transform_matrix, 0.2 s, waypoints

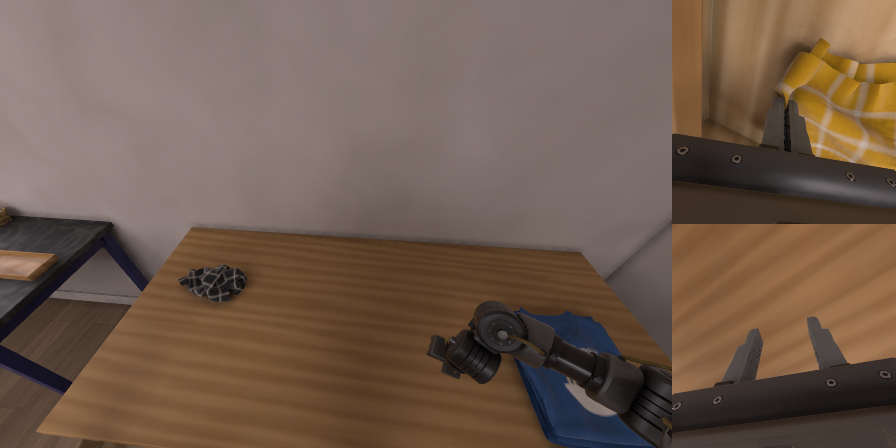R 452 -238 931, 38 -5 -93, -31 -95 -8, 51. L 120 583 740, 39 -7 -92, -92 -6 -39, 3. Base. Head 7 41. Camera 133 11 1649, 75 9 -66, 12 -99 0
right matrix: 0.874 -0.306 0.376 0.452 -0.312 -0.949 -0.047 -0.238 0.372 -0.076 -0.925 0.931; gripper: 0.051
left matrix: 0.027 -0.920 0.391 0.120 -0.996 -0.059 -0.072 0.583 0.089 -0.388 -0.917 0.740; gripper: 0.003
base: 0.000 0.000 0.000
head: 0.122 0.721

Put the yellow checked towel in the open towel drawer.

right matrix: 0.874 -0.306 0.376 0.452 -0.312 -0.949 -0.047 -0.238 0.371 -0.076 -0.925 0.931
left matrix: 0.027 -0.887 0.460 0.143 -0.997 -0.056 -0.048 0.584 0.068 -0.458 -0.886 0.718; gripper: 0.000
